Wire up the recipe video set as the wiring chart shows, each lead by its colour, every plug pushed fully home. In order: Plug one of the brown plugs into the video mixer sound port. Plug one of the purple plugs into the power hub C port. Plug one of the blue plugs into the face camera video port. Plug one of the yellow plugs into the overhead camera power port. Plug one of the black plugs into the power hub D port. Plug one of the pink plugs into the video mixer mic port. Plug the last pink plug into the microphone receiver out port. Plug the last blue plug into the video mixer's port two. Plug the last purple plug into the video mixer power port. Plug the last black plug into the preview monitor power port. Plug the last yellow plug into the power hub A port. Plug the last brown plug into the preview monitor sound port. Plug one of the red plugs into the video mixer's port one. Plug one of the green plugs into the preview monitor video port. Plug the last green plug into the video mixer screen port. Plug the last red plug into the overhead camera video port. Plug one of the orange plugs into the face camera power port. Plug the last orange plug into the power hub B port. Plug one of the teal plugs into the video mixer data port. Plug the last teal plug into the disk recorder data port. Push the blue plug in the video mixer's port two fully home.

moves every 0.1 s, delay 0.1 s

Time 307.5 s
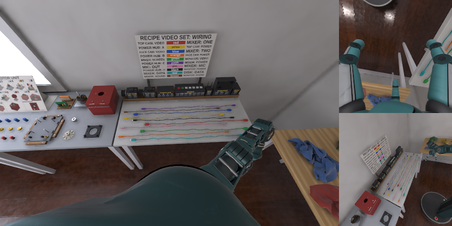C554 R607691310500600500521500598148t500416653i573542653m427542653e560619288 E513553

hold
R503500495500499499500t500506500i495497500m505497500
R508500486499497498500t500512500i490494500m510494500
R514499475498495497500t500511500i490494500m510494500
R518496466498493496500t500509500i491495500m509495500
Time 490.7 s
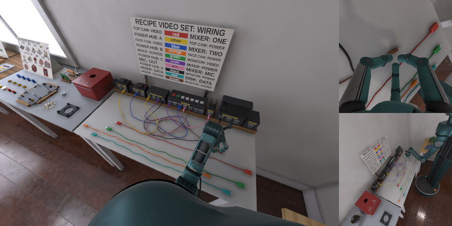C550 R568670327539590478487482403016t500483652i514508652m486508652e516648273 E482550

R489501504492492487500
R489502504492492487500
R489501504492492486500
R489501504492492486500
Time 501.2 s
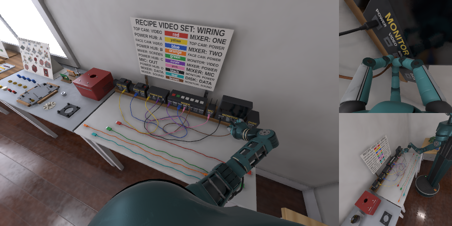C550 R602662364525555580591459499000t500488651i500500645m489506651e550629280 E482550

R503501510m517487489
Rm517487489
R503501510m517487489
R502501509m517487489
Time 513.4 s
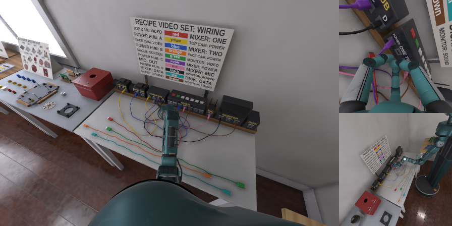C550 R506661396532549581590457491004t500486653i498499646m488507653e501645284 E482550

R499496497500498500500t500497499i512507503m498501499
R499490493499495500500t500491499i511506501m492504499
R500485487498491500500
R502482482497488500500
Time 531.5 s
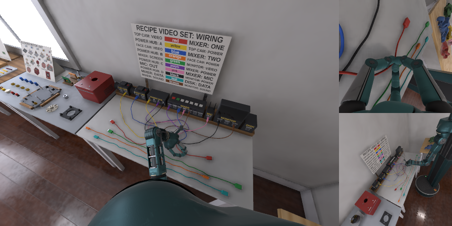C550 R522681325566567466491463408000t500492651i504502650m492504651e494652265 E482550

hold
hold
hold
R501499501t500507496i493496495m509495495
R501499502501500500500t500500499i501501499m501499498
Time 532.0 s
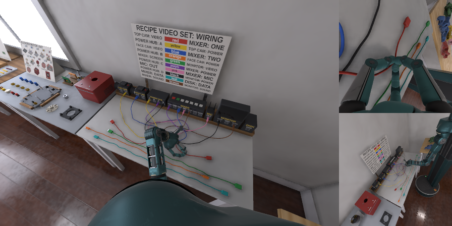C550 R522681325566567466490462408000t500492651i504502650m492504651e494652266 E482550

Rt500491501i510506502m493504501
Rt500489501i513508503m490506502
R499500499t500489501m490506502
R498499499t500495500m494503501
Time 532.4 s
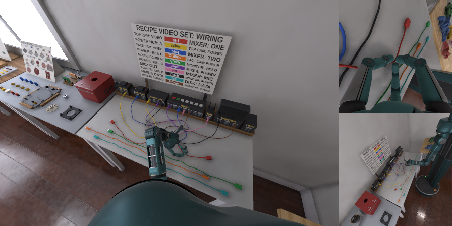C550 R522681326566567466490463408013t500484652i511507651m487507651e494652266 E482550

R498495499t500499500m498501500
R498492499
R499490499
R500489500
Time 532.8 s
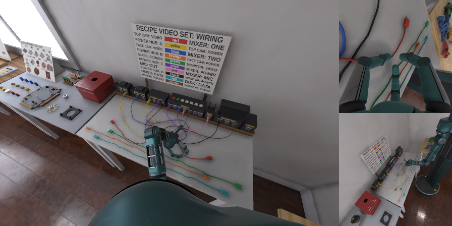C550 R521679325566567466491463408024t500479652i517510653m482510652e494652266 E482550

R500492500
hold
hold
hold
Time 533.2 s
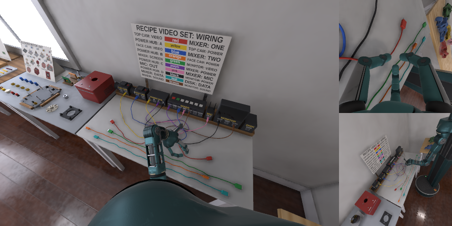C550 R521676325566567466491463408024t500480652i517510653m482510652e494652267 E482550

R503496499500497499500t500497500i503502499m498501500
R507492498499493498500
R513490496499489496500i502501500
R518492494499486495500
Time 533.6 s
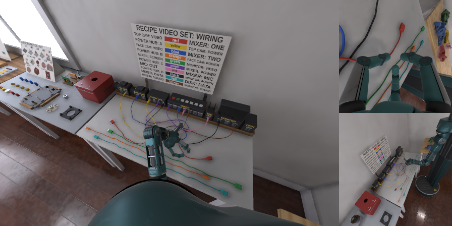C550 R523674325569566471496463407029t500477652i520511652m481511652e494652265 E482550

R523496492499484495500
R526501491499483495500
R526506490499482494500
R524510490499482494500
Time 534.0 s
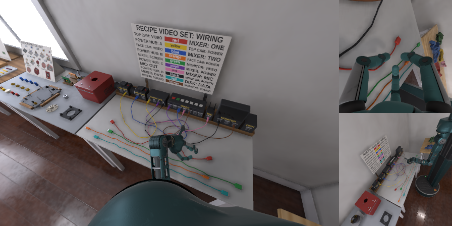C550 R534673322579560488515461409030t500477652i520511653m480512652e497655254 E482550

R519511492499485495500
R515510494500488496500
R510507496500492497500
R506504497500495498500
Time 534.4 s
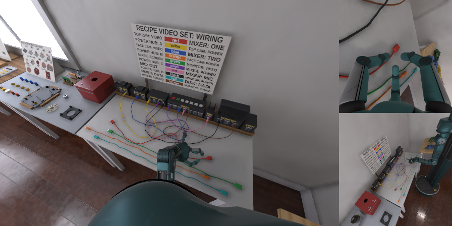C550 R542677319584554504531458415030t500477652i520511653m480512652e499655239 E482550

hold
R501501499500499500500
hold
hold
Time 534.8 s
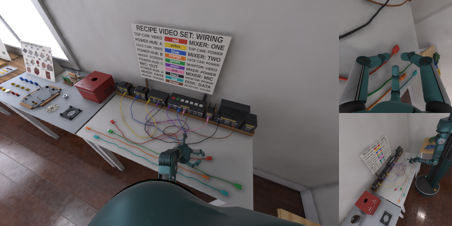C550 R543678319584553507534458416030t500477652i520511653m480512652e498655236 E482550

hold
R512502501
R524504502499499499500
R529505502
R527506502
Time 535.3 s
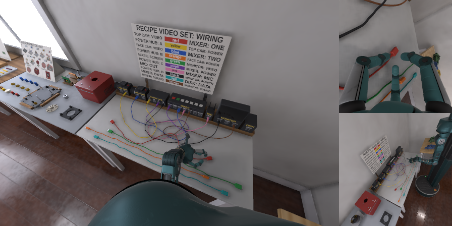C550 R548678319584553507534457416030t500477652i520511653m480512652e498655236 E482550

R521508501
R513510501
R505509501
R501507500
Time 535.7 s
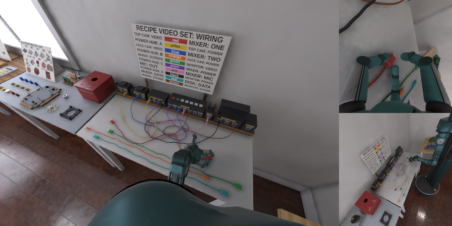C550 R557682320585553507534457416030t500477652i520511653m480512652e497655238 E482550

R500504499
R500503499
hold
Rt500499501
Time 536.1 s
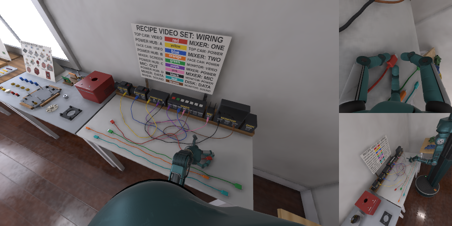C550 R558683320585552508534457416029t500477652i520511653m480511652e497655238 E482550

Rt500501501i497499500m501499501
Rt500504501i496497500m503498501
Rt500504500i495497500m504498500
Rt500505500i495497500m504497500
Rt500499500i495497500m500500499
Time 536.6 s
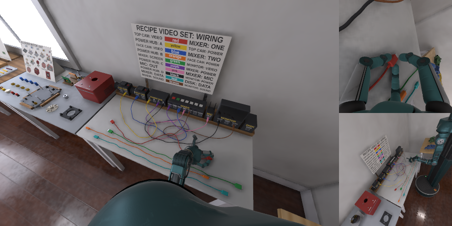C550 R557684320585553507534457416022t500481653i516509653m483510653e497655238 E482550

Rt500499500i495497500
Ri495497500
Rt500507498i493496496m508495497
Rt500513494i487492490m516491492
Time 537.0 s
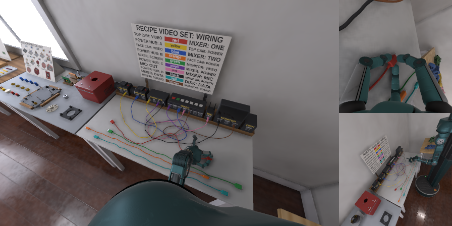C550 R557684320585553507534457416017t500481652i510506653m482510652e497655238 E482550

Rt500518491i482490486m523487487
Ri487493490
Rt500515492i496498497m519489489
R500500500t500517492i494497497m521488488
R500496500t500512495i500500501m515491493
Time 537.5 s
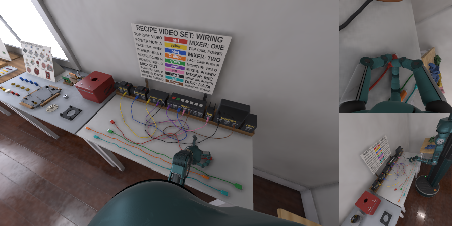C550 R557684320585553507534457416008t500483652i499500644m484509652e497655238 E482550

R500491500
R499486501m515491492
R499485501i499500499
R499490500
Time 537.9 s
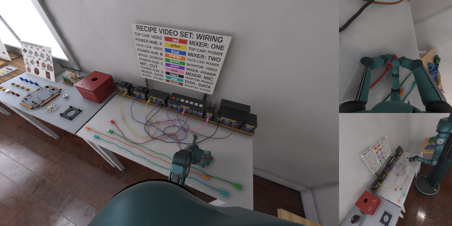C550 R557681320585553507534457416008t500483652i499500645m484509652e497655238 E482550

R500496500
hold
hold
R496492505500496500500
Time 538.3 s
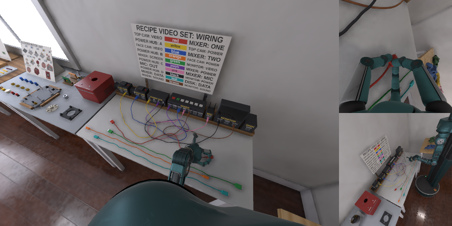C550 R557678320585553507534457416008t500483652i499500645m484509652e497655239 E482550

R492484511501492499500
R486478519501488499500
R480476526501485499500
R475477534502483499500t500513494i498499499m516490491
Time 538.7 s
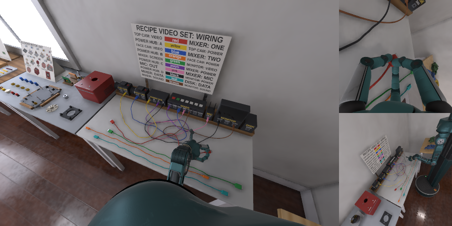C550 R552671326583552519545457421008t500483652i499500645m484509652e497655240 E482550

R472481539502483499500t500512494i499499499m515491492
R471485542501483499500m515491492
R470487543501482499500t500513494i498499499m516490491
R469489543501482499500m516490491
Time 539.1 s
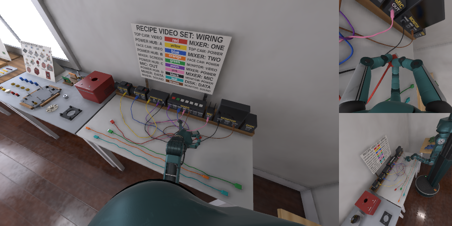C550 R540663344577550541562458434008t500483652i499500645m484509652e499655248 E482550

R469492543501483500500t500515492i496498497m518489489
R469493543501483500500t500516492i494497496m520487488
R469494543500483500500t500517491i494496495m521487487
R469496543500483500500m521487487
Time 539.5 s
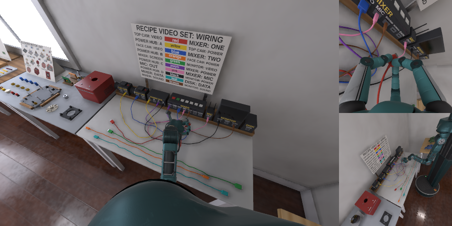C550 R526659363564549559577458452008t500483652i499499645m484509652e500654259 E482550

R470499544500483500500m520487487
R471503544500482500500
R473508543499482501500m520487487
R479514538498483501500m520487487
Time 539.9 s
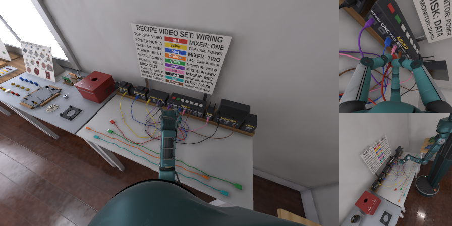C550 R512660382547549573586457473008t500483652i499499645m484509652e499650272 E482550

R486518530497486501500m520487487
R493517520498489501500m520487487
R497513513499493501500m520487487
R499509507499496500500m520486487
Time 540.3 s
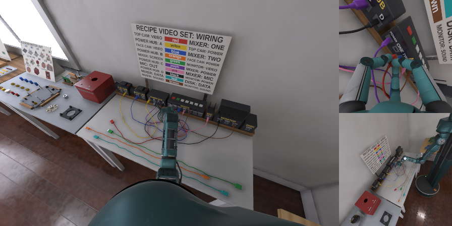C550 R506667394533552579590458491008t500483652i499499645m484509652e500646282 E482550

R499505503499498500500t500512494i500500499m514490492
Rm514490492
R500500501i499500500m514490492
Rm514490492
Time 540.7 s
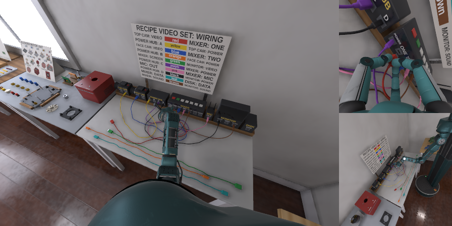C550 R506669396530553579590458493008t500483652i499500644m484509652e501645284 E482550

R500500500m514490492
Rm514490492
Rm514490492
Rm514489492
Rm514489492
R501500500m514489492
R501501502m514489492
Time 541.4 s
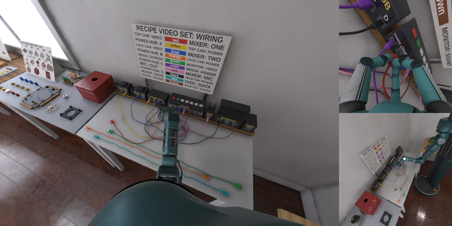C550 R506669396530553579590458493008t500483652i499499645m484509652e501645284 E482550

R501501504501501500500m514489492
R502500506m514489492
R502500505501501499500m514489492
R502500505
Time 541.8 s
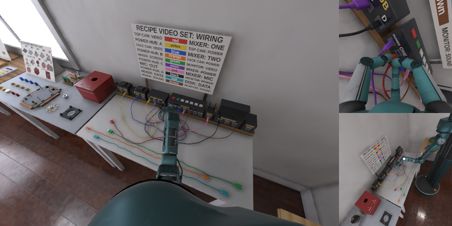C550 R507669398531552580590458492008t500483652i499499645m484509652e501645285 E482550

R501501504
R502500504
R502500504
R502500504
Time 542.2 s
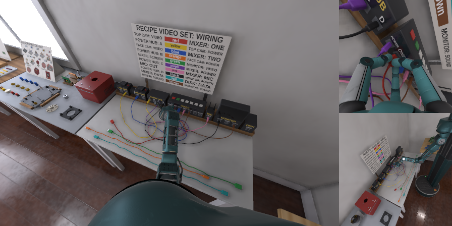C550 R507669399532551580590457491008t500483652i499499645m484509652e501644287 E482550

R503500505t500515493i497498498m518490490
R503500505t500516492i495497497m520488488
R503500506t500518491i493496495m522487486
R504500506
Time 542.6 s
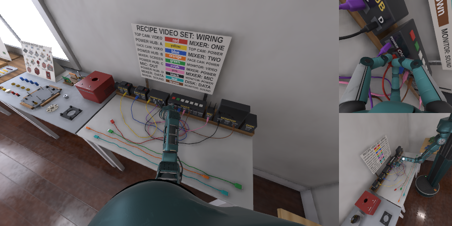C550 R508669400532551580590457492008t500483652i499499645m484509652e501643288 E482550

R504500507m522487487
R504501507
R505501507
R505501508
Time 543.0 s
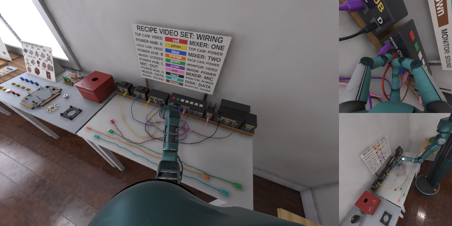C550 R508669401532552579590457492008t500483652i499499644m484509652e502643289 E482550

R505501509
R505501509
R506501510
R506502511
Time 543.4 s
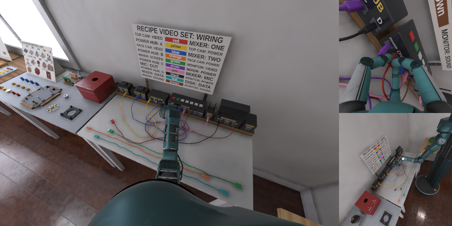C550 R508669402532552579590457492008t500483652i498499644m484509652e502642290 E482550

hold
R507501512
R507501513
R508501513
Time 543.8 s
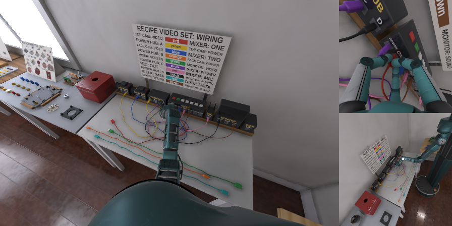C550 R508669403532552579590457492008t500483652i499499644m485509652e502642291 E482550

R508501513
hold
hold
hold
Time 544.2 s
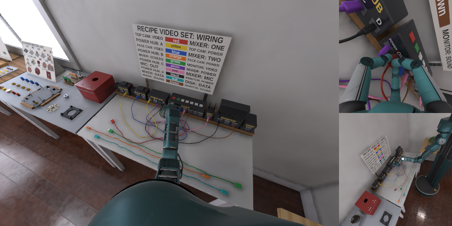C550 R508669403533552579590457491008t500483652i498499644m485509652e502642292 E482550

hold
hold
hold
hold
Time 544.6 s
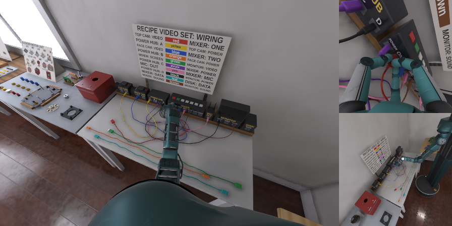C550 R508669403532552579590457491008t500483652i498499644m485509652e502642292 E482550

hold
hold
hold
hold
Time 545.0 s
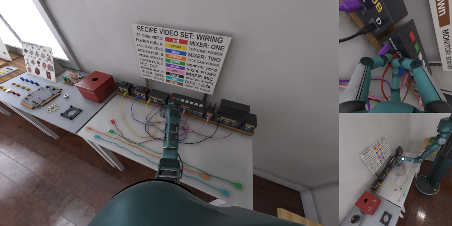C550 R508669403532552579590457492008t500483652i498499644m485509652e502642292 E482550

hold
R503500505
R500500500t500514493i496497497m517490491
R499500499t500505498i498499498m506497497
Rt500499500i500500499m499500500
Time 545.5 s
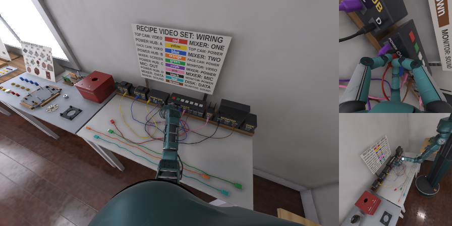C550 R508669401532552579590457491008t500483652i499499645m484509652e501643289 E482550

R500500499t500499500i501501500
R499500500t500498500i502501501m499501500
Ri503501501
Rm499501499
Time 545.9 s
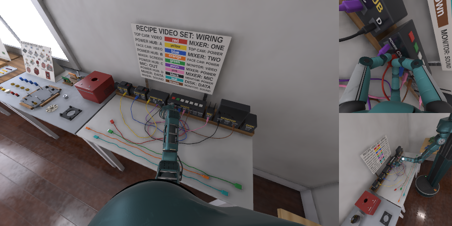C550 R508669401532551580590457491010t500480653i499500644m483510652e501643289 E482550

R500501500t500499500
hold
R500500499t500498500
R500500498
R499498497
